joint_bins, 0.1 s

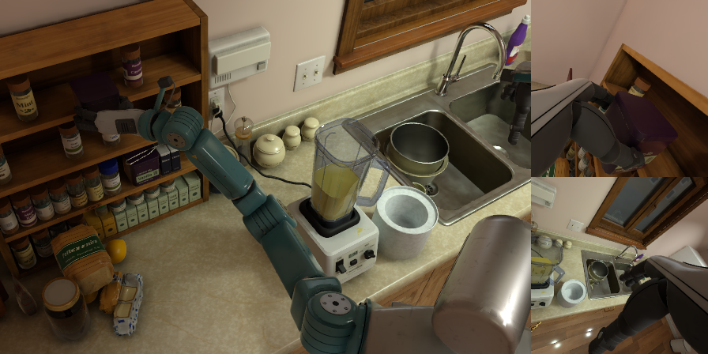R joints 162 -12 -108 27 -53 108 -140, 347 12 769, 0 0 -100, 100 0 0, 96, tips 15 -12 123, 21 106 124, 4 106 125. L joints 73 28 45 83 -50 -62 75, 370 808 567, 68 67 -30, 70 -71 0, 77, tips 14 -2 124, 21 -94 126, 4 -94 125. Torso joints 492. Camera -484 308 1391, 67 10 -74, 22 -97 7

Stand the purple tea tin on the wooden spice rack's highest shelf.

128 128 128 129 128 128 128 255 128 128 128 128 128 128 128 128 128 135 134 124 106 121 136 141 165 128 128 128 128 128 128 128 128 128 128
